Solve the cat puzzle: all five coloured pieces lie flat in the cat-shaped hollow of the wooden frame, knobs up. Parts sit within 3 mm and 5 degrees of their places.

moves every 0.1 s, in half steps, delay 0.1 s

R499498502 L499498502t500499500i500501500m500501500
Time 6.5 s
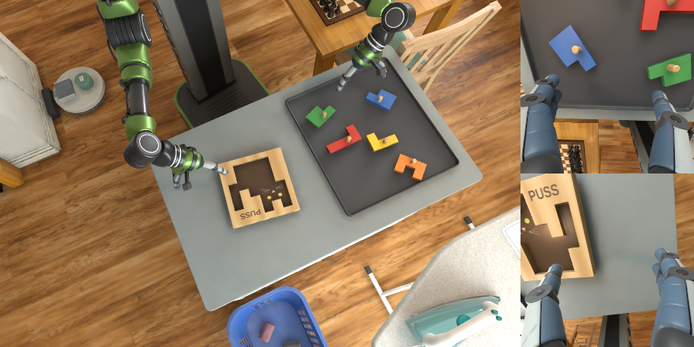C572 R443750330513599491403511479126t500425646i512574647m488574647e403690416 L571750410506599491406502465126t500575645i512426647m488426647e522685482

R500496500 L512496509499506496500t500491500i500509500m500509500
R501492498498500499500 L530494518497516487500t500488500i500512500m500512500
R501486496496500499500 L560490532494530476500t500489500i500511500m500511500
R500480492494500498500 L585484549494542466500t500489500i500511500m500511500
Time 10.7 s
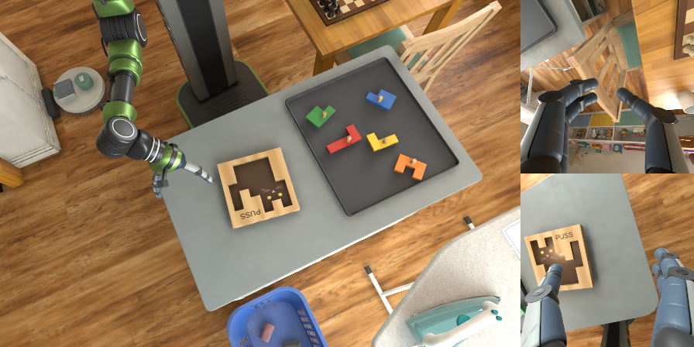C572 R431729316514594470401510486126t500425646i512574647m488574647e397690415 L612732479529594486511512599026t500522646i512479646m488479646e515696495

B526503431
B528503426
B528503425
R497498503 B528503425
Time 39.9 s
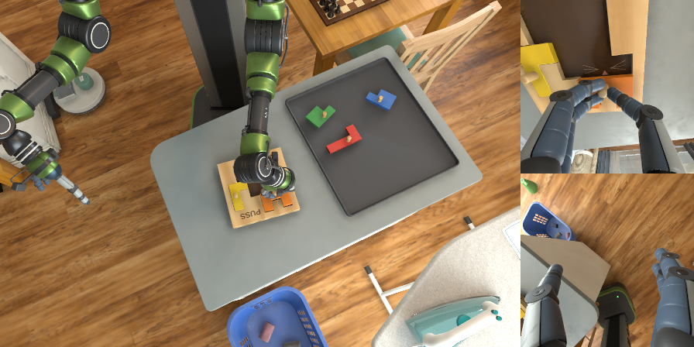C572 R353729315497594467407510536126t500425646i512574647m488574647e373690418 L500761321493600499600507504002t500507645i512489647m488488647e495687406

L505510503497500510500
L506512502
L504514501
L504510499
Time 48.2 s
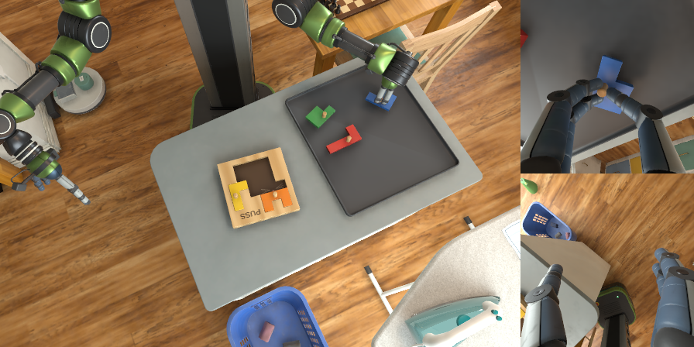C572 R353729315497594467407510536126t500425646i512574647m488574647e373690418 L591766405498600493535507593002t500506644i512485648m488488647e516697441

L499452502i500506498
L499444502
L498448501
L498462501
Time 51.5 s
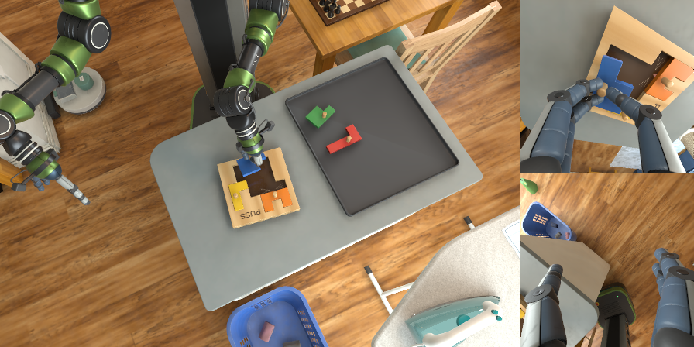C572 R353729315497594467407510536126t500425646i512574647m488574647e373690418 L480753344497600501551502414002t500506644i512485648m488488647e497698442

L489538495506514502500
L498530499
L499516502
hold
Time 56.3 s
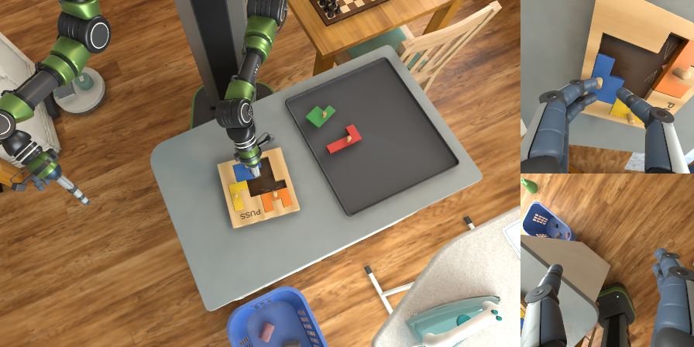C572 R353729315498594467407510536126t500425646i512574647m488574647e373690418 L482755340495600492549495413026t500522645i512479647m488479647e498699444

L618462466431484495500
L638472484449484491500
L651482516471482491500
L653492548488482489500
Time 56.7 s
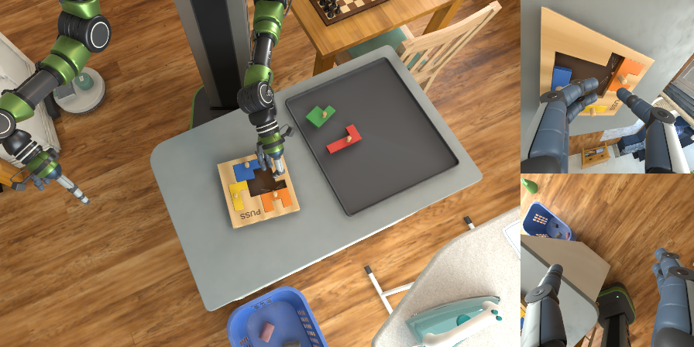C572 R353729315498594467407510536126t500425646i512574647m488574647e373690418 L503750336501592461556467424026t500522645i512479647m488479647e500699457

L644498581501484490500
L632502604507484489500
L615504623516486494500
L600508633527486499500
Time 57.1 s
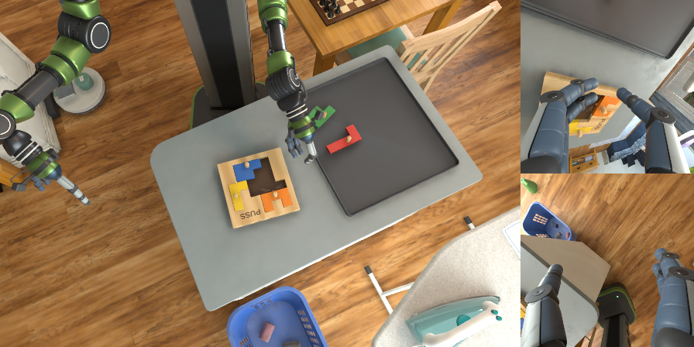C572 R353729315498594467407510536126t500425646i512574647m488574647e373690418 L525750351509593463561466428026t500522645i512479647m488479647e497697469

L585512642540488506500
L573518643546490512500
L556522634547492516500
L544524619545492518500
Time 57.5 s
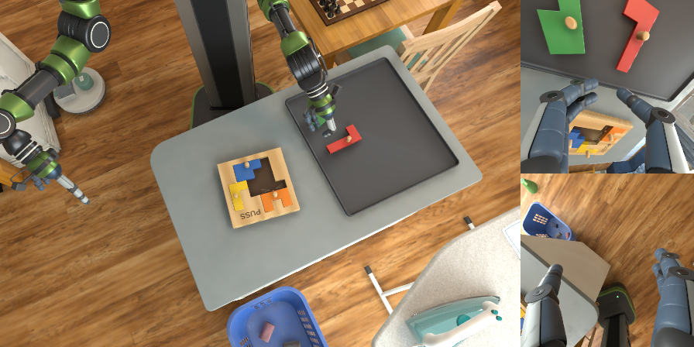C572 R353729315498594467407510536126t500425646i512574647m488574647e373690418 L538753374505599486566486427026t500522645i512479647m488479647e490695474

L534524593537494518500
L525524571529496516500
L519522546518496511500
L513518528
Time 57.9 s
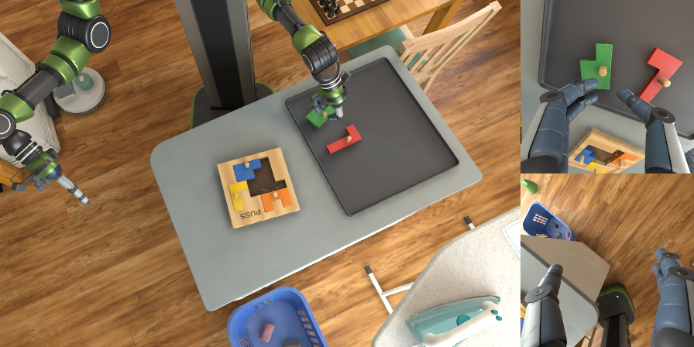C572 R353729315497594467407510536126t500425646i512574647m488574647e373690418 L542757387496600503569505428026t500522645i512479647m488479647e487696472

L509510515
hold
hold
L501500502
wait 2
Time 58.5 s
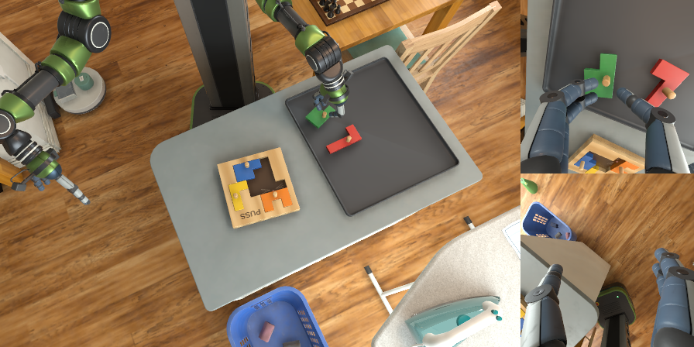C572 R353729315497594467407510536126t500425646i512574647m488574647e373690418 L543758389495600505570507428026t500522645i512479647m488479647e487696471

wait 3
L499516502502500501500
L500532500
L500542500
L501540502
L501530502
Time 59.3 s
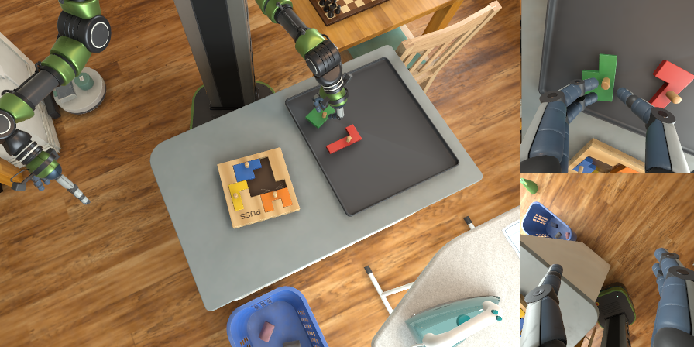C572 R353729315497594467407510536126t500425646i512574647m488574647e373690418 L543763389495600506569507428026t500522645i512479647m488479647e487696470

L501520502
L501510502
hold
L499502502
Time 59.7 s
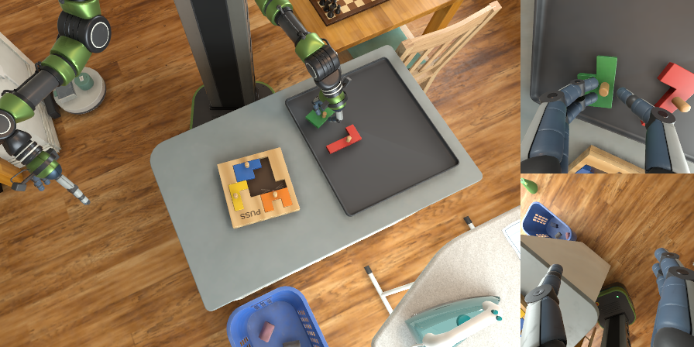C572 R353729315497594467407510536126t500425646i512574647m488574647e373690418 L543766389495600506570507429026t500522645i512479647m488479647e488696470

L499500502
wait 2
Lt500497501i500502501m500502501
hold
Li500502501
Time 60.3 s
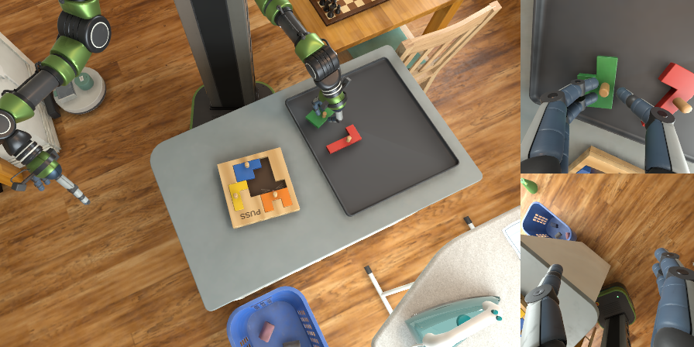C572 R353729315497594467407510536126t500425646i512574647m488574647e373690418 L543767389495600505570507429023t500520646i512480648m488480648e487696470

Lt500496500i500503500m500503500
Lt500495500i500504500m500503500
Lt500495500m500504500
Lt500495499i500504500m500504500
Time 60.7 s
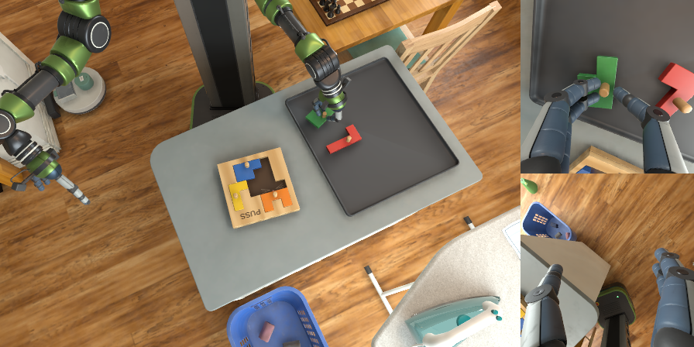C572 R353729315497594467407510536126t500425646i512574647m488574647e373690418 L543767389495600505570507429015t500515646i512483648m488483648e487696470

Lt500494498i500504499m500504499
Lt500494498i500505499m500504499
Lt500495499i500505499m500504499
Lt500495499m500504499
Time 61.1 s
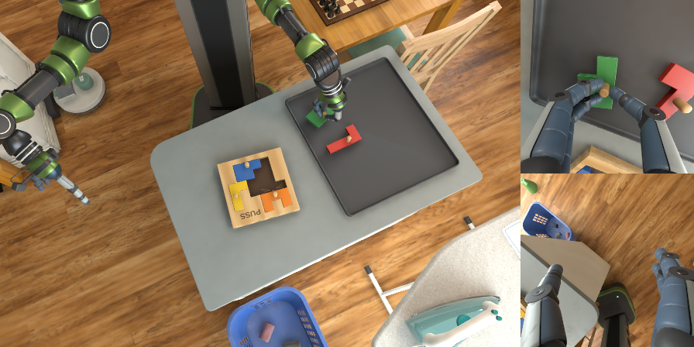C572 R353729315497594467407510536126t500425646i512574647m488574647e373690418 L543767389495600505570507429005t500510645i512487648m488488647e487696470

Lt500495499i500505498
Lt500494498i500506498m500504499
Lt500494498
L501494502t500493497
L501482502t500493497
L499466502t500493497
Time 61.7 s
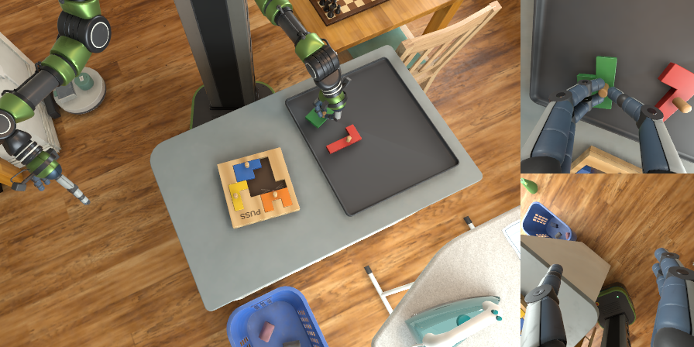C572 R353729315497594467407510536126t500425646i512574647m488574647e373690418 L543766389495600505570507429002t500508645i512488648m488489647e487696470

L499450502
L499446502
L501450502
L501462502
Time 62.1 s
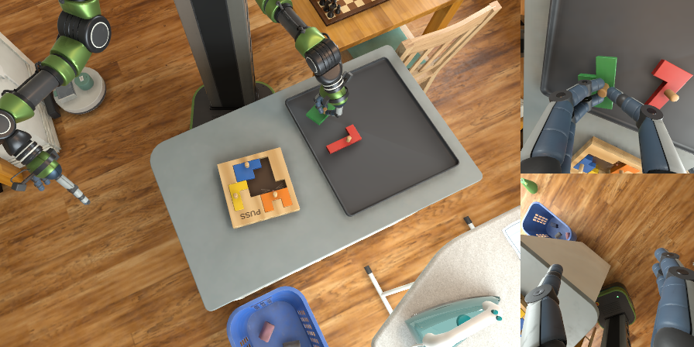C572 R353729315497594467407510536126t500425646i512574647m488574647e373690418 L543758389495600505570507429002t500507644i512487648m488488647e487696471

hold
hold
hold
hold
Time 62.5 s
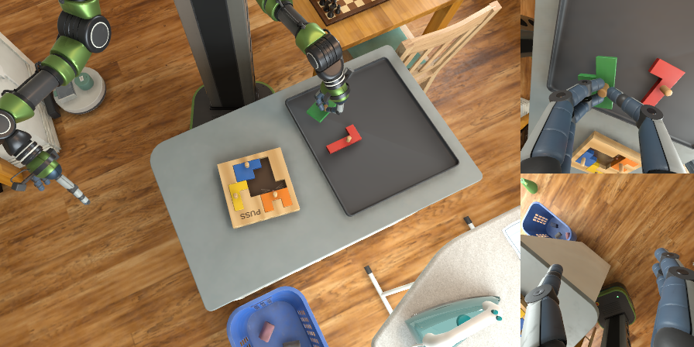C572 R353729315497594467407510536126t500425646i512574647m488574647e373690418 L543755389495600505570507429002t500507644i512487648m488488647e487696471

L489488485495496497500
L476476467489490495500
L461468442476482490500
L452466422465474485500
L444470405455470484500
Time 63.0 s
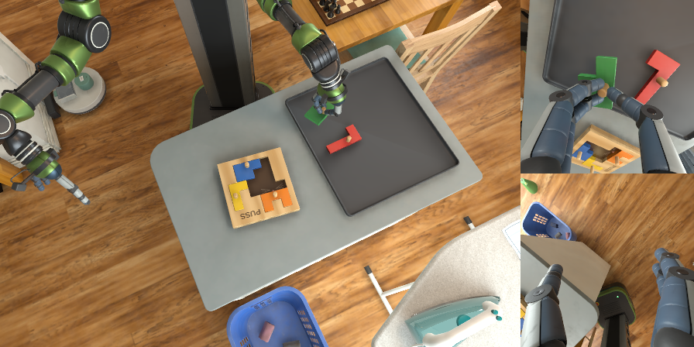C572 R353729315497594467407510536126t500425646i512574647m488574647e373690418 L540752384498600500573502432002t500507644i512487648m488488647e488696473

L439474393447466488500
L429480384449464497500
L418482376453460506500
L407484373465456516500
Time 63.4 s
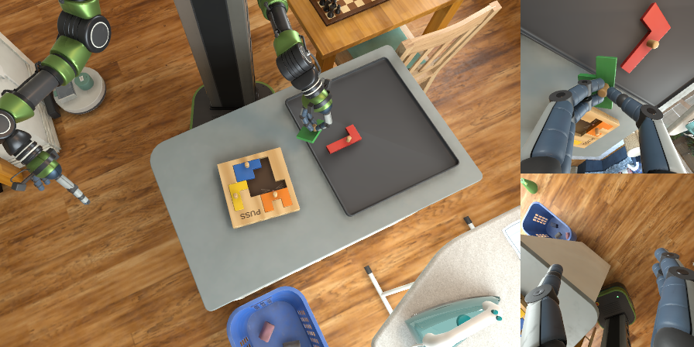C572 R353729315497594467407510536126t500425646i512574647m488574647e373690418 L529748364508596472585478452002t500507644i512487648m488488647e497696472

L394488374475452526500
L381494385487448536500
L373500399500444541500
L377510423526442544500
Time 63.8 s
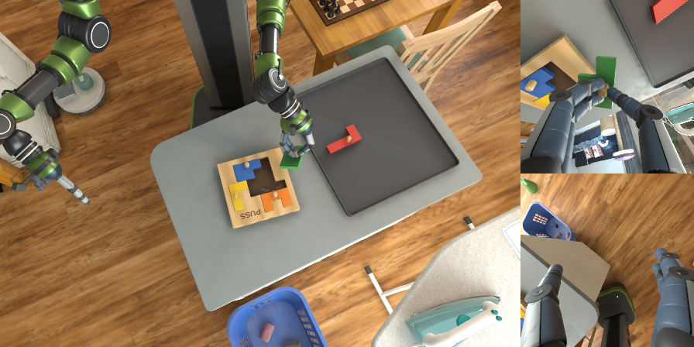C572 R353729315497594467407510536126t500425646i512574647m488574647e373690418 L512747343505592461597486480002t500507644i512487648m488488647e500699452

L389518442550444546500
L411524462566452542500
L434530477568460534500
L460538488552474524500
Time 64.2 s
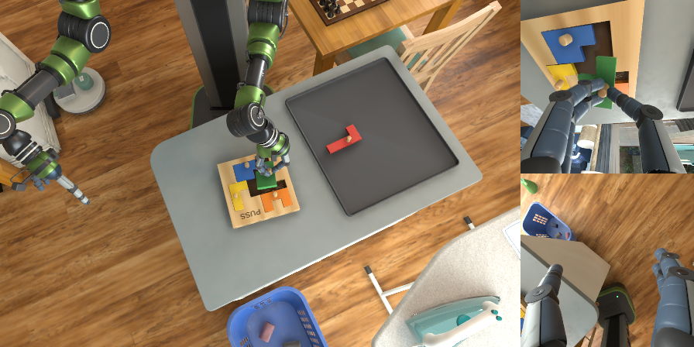C572 R353729315497594467407510536126t500425646i512574647m488574647e373690418 L494751334491598484599511510002t500507644i512487648m488488647e495694423

L481544495531484514500
L496540501
L501530504
L501516504
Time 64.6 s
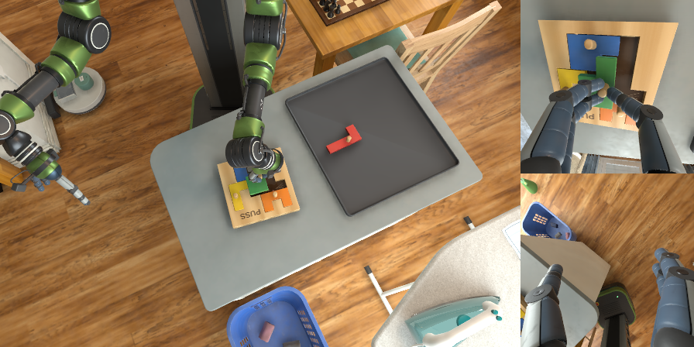C572 R353729315497594467407510536126t500425646i512574647m488574647e373690418 L490757333484599501596516522002t500507644i512487648m488488647e494691414

hold
hold
hold
hold
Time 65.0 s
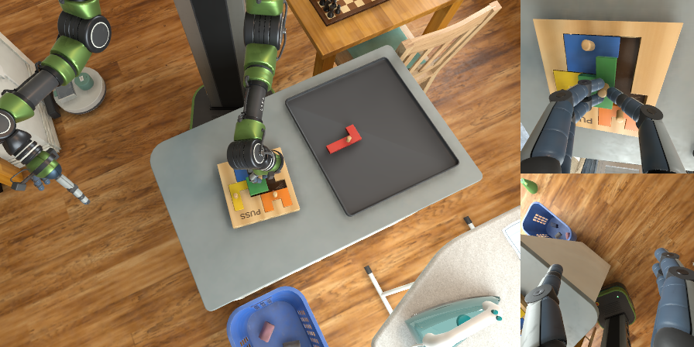C572 R353729315497594467407510536126t500425646i512574647m488574647e373690418 L490759333483599502596516522002t500507644i512487648m488488647e494691414

hold
hold
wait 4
L504504501498500501500
L504508501
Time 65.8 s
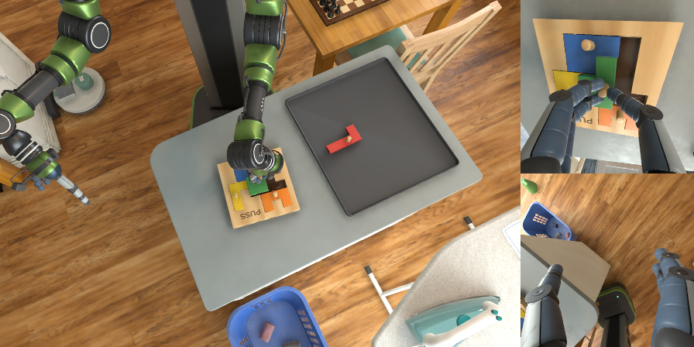C572 R353729315497594467407510536126t500425646i512574647m488574647e373690418 L490759333483599501596516522002t500507644i512487648m488488647e494691414

L506512502498500501500
L504512501
hold
L502504499
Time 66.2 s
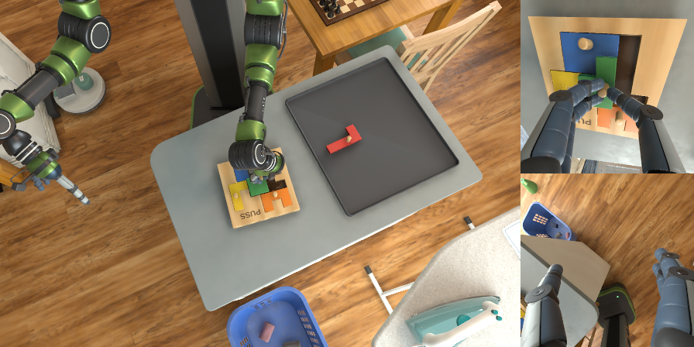C572 R353729315497594467407510536126t500425646i512574647m488574647e373690418 L490761333483598501596517522002t500507644i512487648m488488647e495691414

L502502501496500499500
L501502502492500498500
L500506506490500497500
L499506504490500499500
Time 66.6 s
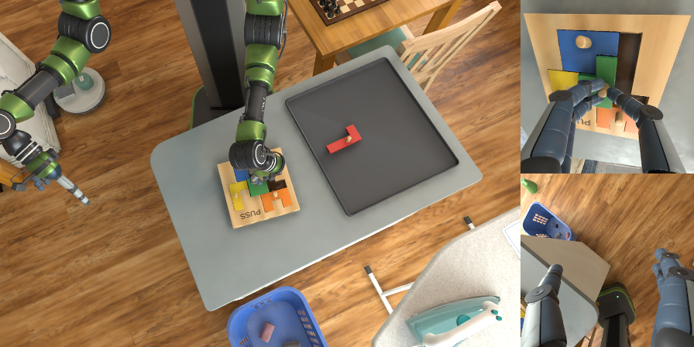C572 R353729315497594467407510536126t500425646i512574647m488574647e373690418 L491762333483599498596517522002t500507644i512487648m488488647e495692416

L499510504
L497512503
L499510504498500499500
L499506502
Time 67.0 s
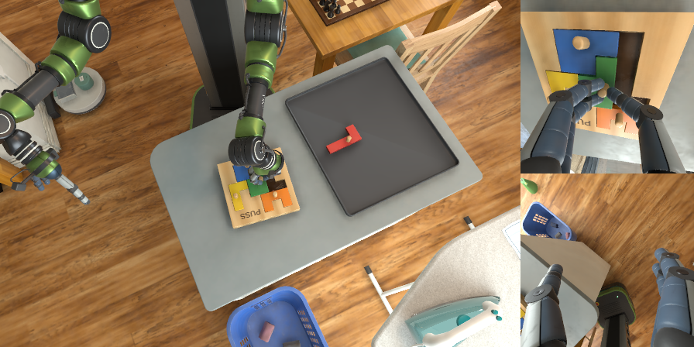C572 R353729315497594467407510536126t500425646i512574647m488574647e373690418 L490764333484599495596517521002t500507644i512487648m488488647e495692417

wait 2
Lt500498499i500504498m500502499
Lt500499500i500502500m500501500
Lt500501500i500499500m500499500
Lt500502500i500498500m500498500
Lt500503500i500496500m500496500
L499498502t500504500i500495500m500495500
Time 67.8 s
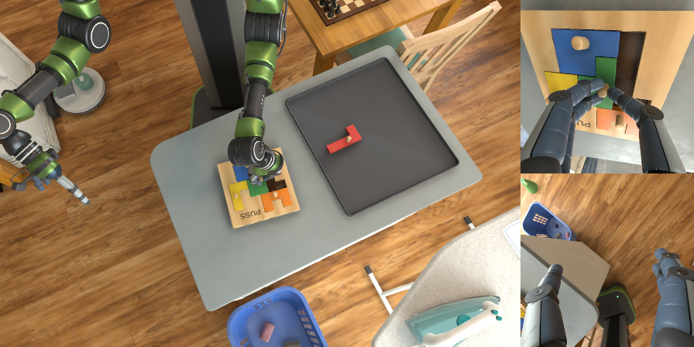C572 R353729315497594467407510536126t500425646i512574647m488574647e373690418 L490764333484599494596517521005t500509645i512486648m488487647e495692417

L499482502t500512500i500490499m500489499
L503464505498500499500t500511501i500494499m500493500
L523448514485494494500i500497499m500496500
L550440529469488486500
